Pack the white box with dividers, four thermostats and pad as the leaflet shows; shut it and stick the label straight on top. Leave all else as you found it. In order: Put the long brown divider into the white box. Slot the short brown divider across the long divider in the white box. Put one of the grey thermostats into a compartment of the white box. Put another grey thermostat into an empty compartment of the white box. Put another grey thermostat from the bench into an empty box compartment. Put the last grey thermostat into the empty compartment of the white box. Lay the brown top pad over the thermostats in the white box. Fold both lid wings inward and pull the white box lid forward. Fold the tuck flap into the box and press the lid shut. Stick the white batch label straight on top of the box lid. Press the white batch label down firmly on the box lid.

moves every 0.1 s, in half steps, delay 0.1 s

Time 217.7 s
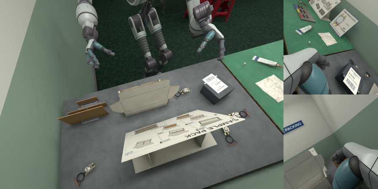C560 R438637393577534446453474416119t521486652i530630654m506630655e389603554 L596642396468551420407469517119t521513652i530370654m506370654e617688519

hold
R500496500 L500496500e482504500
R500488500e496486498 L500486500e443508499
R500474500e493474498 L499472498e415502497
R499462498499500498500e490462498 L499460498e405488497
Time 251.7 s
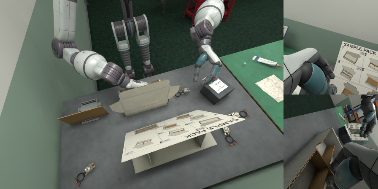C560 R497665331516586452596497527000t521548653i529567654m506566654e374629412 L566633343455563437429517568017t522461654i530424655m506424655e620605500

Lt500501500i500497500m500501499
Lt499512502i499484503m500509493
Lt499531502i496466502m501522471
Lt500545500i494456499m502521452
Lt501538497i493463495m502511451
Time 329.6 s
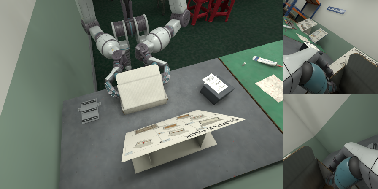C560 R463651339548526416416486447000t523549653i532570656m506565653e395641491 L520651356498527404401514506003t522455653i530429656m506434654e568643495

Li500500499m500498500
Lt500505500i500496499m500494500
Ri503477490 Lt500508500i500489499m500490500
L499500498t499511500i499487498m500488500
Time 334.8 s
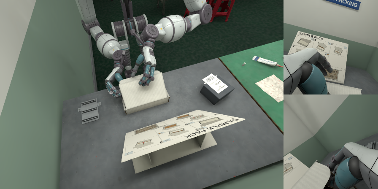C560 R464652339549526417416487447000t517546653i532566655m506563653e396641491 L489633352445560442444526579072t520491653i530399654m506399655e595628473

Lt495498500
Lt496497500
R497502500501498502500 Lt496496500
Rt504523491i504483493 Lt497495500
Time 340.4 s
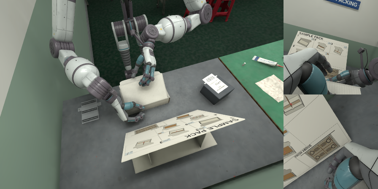C560 R492661315584550523484563424013t524542653i529576654m506576654e373626409 L489634352446561442445526579066t521485654i530399654m506399655e595628473

L502502499
Rt493494500 L502504499t499497499
Rt493494500 L504510502496498498500
Rt492494500 L508516503493498498500
L510520505493498498500t497497499
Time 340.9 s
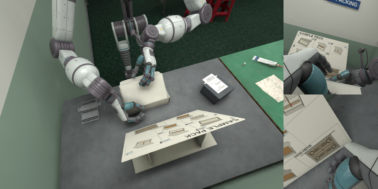C560 R492661315584550523484563424014t523541653i529576654m506576654e373626409 L490635352446560441444527579065t523485654i530399654m506399655e595628473

Rt492494501 L511524504495498497500
L510528499
L510530494499498498500t495498500e500500506
L508530491501498502500
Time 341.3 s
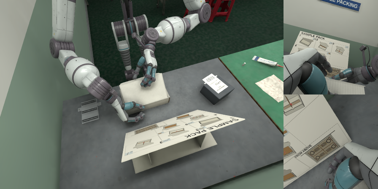C560 R493661315584550523484563424015t522540653i529576654m506576654e373626409 L491639353447559439444530577065t523485653i530399654m506399655e595629478

Rt492494500 L508530488503500500500t495498500
L505532490499500498500t495497500
L503530492495500497500
L502530499490498495500t495496499
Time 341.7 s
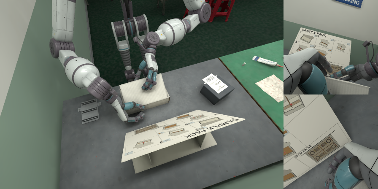C560 R493661315584550523484563424016t521540653i529576654m506576654e373626409 L492645351447559439444529577067t522487653i530399654m506399655e594629479

L501526502488498495500
Rt493494501 L501522504486500496500t496494499
L501518504489500496500
L501512502493500498500
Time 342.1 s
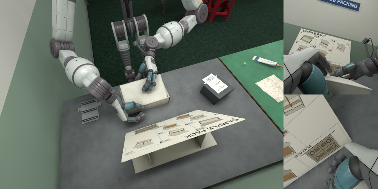C560 R493661315584550523484563424016t521540653i529576654m506576654e373626409 L492649352448555435444536575069t521487653i530399654m506398655e591632484

Lt497493500e500500500
hold
Lm499503499
Lt497493500
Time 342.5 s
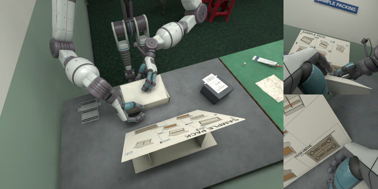C560 R493661315584550523484563424016t521540654i529576654m506576654e373626409 L492649352448554434445538574068t521486653i530399654m506397655e591631484

Lt497495500i500498500m499502499
L503506497503498500500t497496500
L502506499506496500500
L500504500510494502500t497497500m499502500
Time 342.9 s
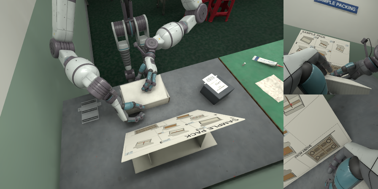C560 R493661315584550523484563424016t521540654i529576654m506576654e373626409 L492650352448555434444537574068t521486653i530398654m506396654e591631483

L498504504511496504500
Rt493495500 L498504507514496504500
L499506508518498506500t500497500m498505500
L498508510522498507500t502498500m498507500
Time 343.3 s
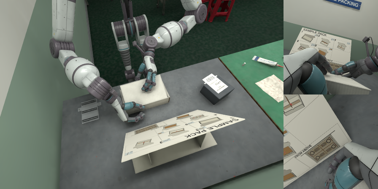C560 R493661315584550523484563424017t521539654i529576654m506576654e373626409 L491649353449558437442531576070t518485653i530397654m507393655e591632482

L499510508525498507500
L500512506528498508500t503502500m497509499e512490474
Rt497498499 L501512504528500508500t502503500e515488468
Rt498499499 L500514503525500507500t502503500m498509499e512490471
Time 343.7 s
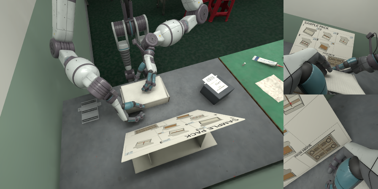C560 R493661316584550523484563424019t518537654i529576654m506576654e373626409 L491651355446565446441516579069t520485653i530397654m506395655e593630478

L498514504522500507500m499507499
Rt499500500 L497506503515500505500
Rt500500501 L497508503510500502500m499504499
hold
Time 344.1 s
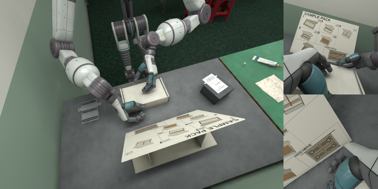C560 R493661316584550523484562424018t518538653i529576654m506576654e373627409 L491652355444569454441505580069t521487653i530397654m506399654e594629475

Rt501501500 Lm499503500
Rt502501500
Rt502503500i500499500m500499500 L498506504t500498500i500502500m499503501
R499496493t502505500i500496500m500496500 L498500501t500495500i500506500m500505501
R497492487t501506500 L501492502t500491500i500509500m500508501
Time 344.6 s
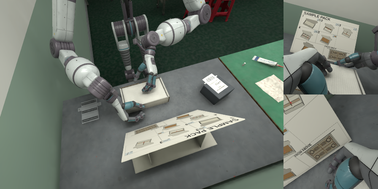C560 R493661316584550523484562423016t520539653i529576654m506575654e373627409 L491652356444569454441505580068t521487653i530398654m506398654e594629474

R494486481503498500500t501505500i500495500m500496500 L508480503502498499500t500489500i500511500m500511500
R493482480507496502500t501503499i500498499m499500500 L521470506498498494500t500489500i500511500m500511500
R494478484514494504500t502512497i500492498m500497499 L543468513497496487500t500490500i500511500m500511500e532476507
R499476496521492506500t500501500i501499500m500498500 L567474519494496478500t500491500i500504500m500505500e546468516
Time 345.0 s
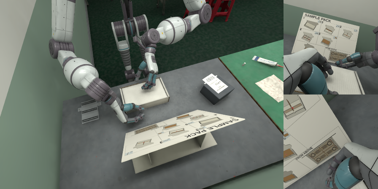C560 R492658312583549526485564425005t521545653i529571654m506572654e374624404 L493648356446570453440507580043t522475653i530411654m506411655e597627475

R505474509526488506500t501507498i500496499m500497499 L588482525492494472500t500497500i500504500m500504500e553462531
R507476520532486507500t499495501i500503501m500501501 L600492530491492468500t500497500e555460545
R507472523532482504500t500502500i500499500m500499500 L607492532488490465500t500495498i500505499m500503499e555456548
R504468526531478499500t501509497i500494498m500497499 L608492533489490462500t500499500i500501500m500501500e553454549
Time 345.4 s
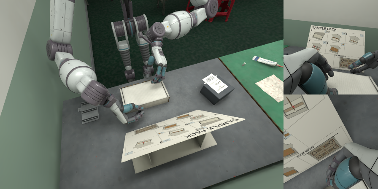C560 R492653315579546541488577437000t522549652i530569654m506570654e377620395 L512644361463577447440524576032t522469653i530416654m506416655e608619482

R499472527527472495500t500498501i500501500m500500501 L605494533490488464500t500496499i500502499m500502499e548454549
R497468524522470489500i500502501m500501501 L606490530490488464500t500491498i500505499m500503499e544452544
R494466521513470484500 L606490530491486463500t500499500i500499500m499500500e541452541
R490474522507472481500 L607496532494486463500t500503501i500498501m500498501e538454541
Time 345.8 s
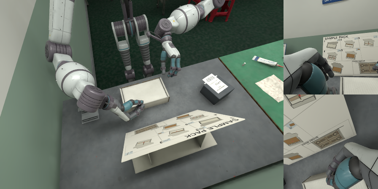C560 R492645321571534562502587450001t522548653i530569654m506569655e379618390 L535642367487578439443544569022t522462652i530420653m506419654e618609492

R484472519498476476500 L606492530494486463500m500498501e537452537
R479472516491478474500 L606490527494486463500e534450534
R476478515484482472500 L606490527496486461500e533450529
R475482511479486473500 L603492527499486462500e531450526
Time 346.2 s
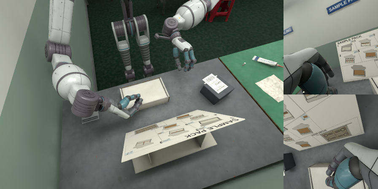C560 R489639325564525572524583450002t521547653i530569655m506570655e377618392 L557640373513576436450561562029t522467653i530417654m506417654e625598499

R472490511475492474500 L593496525501488465500
R472486508471496475500 L579494519501490470500
R469494511469498479500 L557498514503492479500
R471496512467500481500 L535498510504494486500
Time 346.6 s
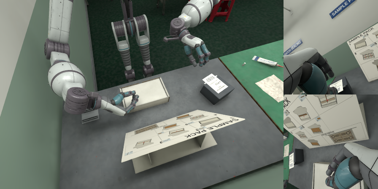C560 R483637327565527571541567437002t521547653i530569655m506570655e371621401 L576639377534570438461571559029t522467653i530417654m506417654e630590503

R471496509467504483500 L517498504502498493500
R471500509466506485500
R471500509464508489500
R472502514464510492500
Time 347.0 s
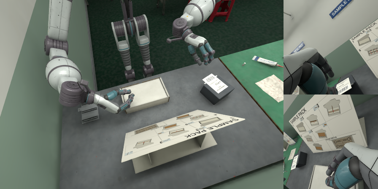C560 R477636329570536562545545423002t521547653i530569655m506570655e364623413 L580639378538570439463572559029t522467653i530417654m506417654e631589504

R474502512464512495500
R475506514465514496500
R475506514465516499500
R476508515467516502500
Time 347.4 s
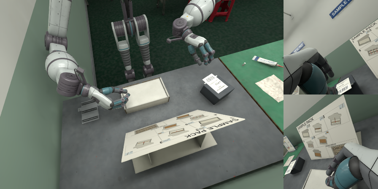C560 R473637330575547547540525412002t521547653i530569655m506570655e360624423 L579639378538570439463572559029t522467653i530417654m506417654e631589504

R479506513470516502500
R484506512474514504500
R488504508481510503500
R493502504489506502500
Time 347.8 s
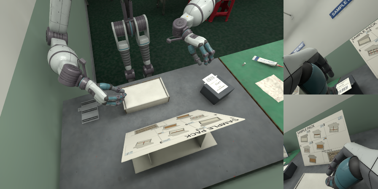C560 R468639332578557526529504404002t521547653i530569655m506570655e355625439 L579639378538570439463572559029t522467653i530417654m506417654e631589504

hold
hold
R500502500
hold
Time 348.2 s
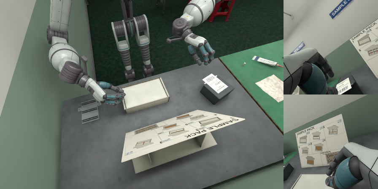C560 R468639332578558523527501404002t521547653i530569655m506570655e355626440 L579639378538570439463572559029t522467653i530417654m506417654e631589504

hold
L502508496496500498500
L506520492492498494500
L511538485484498490500
L514552480478500487500e475542490
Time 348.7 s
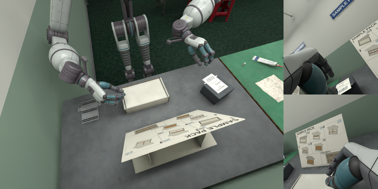C560 R468639332578558523527501404002t521547653i530569655m506570655e355626440 L580641377540566437464575556029t522467653i530417654m506417654e628593503

L519562473476500484500e471548482
L522560468476500484500
R500500500 L524550463482500489500
L524536463489500494500
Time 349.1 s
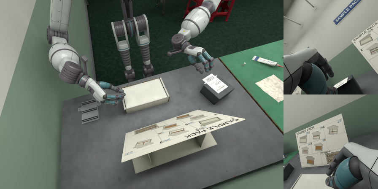C560 R468639332578558523527501404002t521547653i530569655m506570655e355626440 L584652371546551427473586542030t522467653i530417654m506417654e623602500

L521520466495500497500
L516512473
L511506482
L508504491
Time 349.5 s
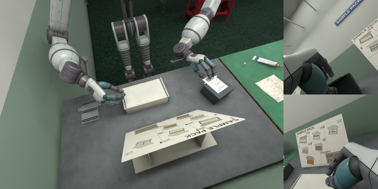C560 R468639332578558523527501404002t521547653i530569655m506570655e355626440 L589656365547547425475588539030t522467653i530417654m506417654e621604497

hold
hold
hold
Lt500496500i500503500m500504500
Lt500494500i500505500m500505500
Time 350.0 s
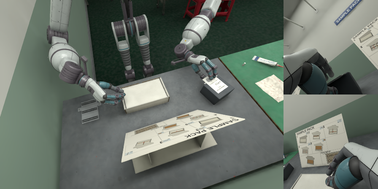C560 R468639332578558523527501404002t521547653i530569655m506570655e355626440 L589656364547547425474588539029t522467653i530417655m506417654e621604497

Lm500505500
Lt500495500i500505500m500505500
Lt500496500i500505500m500505500
Lt500496500i500505500m500505500
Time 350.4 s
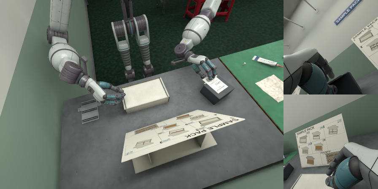C560 R468639332578558523527501404002t521547653i530569655m506570655e355626440 L589656364547547425474588539017t522461653i530423655m506423655e621604497

Lt500496500i500505500m500505500
Lt499496500i500505500m500505500
Lt499496500i500505500m500502500
Lt500495500i500500499m500500499
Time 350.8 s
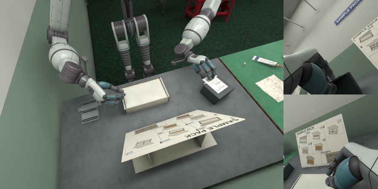C560 R468639332578558523527501404002t521547653i530569655m506570655e355626440 L589656364547547425475588539007t521456653i530428655m506428655e621604497

Lt500495500i500499499m500499499
Lt500495500
Lt500499500i500501500m500501500
Lt500496498i500505499m500503499
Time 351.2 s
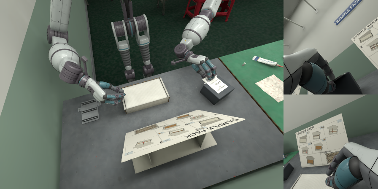C560 R468640332578558523527501404002t521547653i530569655m506570655e355626440 L589656364547547425474588539004t521451654i530427654m506427654e621604497

Lt501494498i500506499m500504499
Lt501493497i500507498m500504499
Lt501493498i500507498m500504499
hold
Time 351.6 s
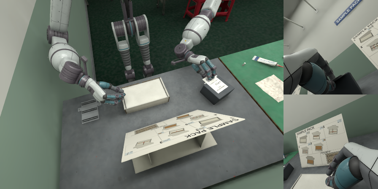C560 R468639332578558523527501404002t521547653i530569655m506570655e355626440 L589656364547547425475588539000t522449652i530429654m506428655e621604497

L500498500t501493497i500508497m500504498
L498492501t501492497
L498484501m501504498
L497474503
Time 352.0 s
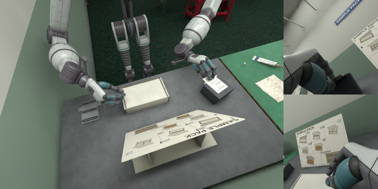C560 R468640332578558523527501404002t521547653i530569655m506570655e355626440 L589655364547547425474588539000t522448652i530430654m505429654e621604497

L495462507
L494452508t500494498m500503499e517476504
L495446510e520474504
L492442509e518474506
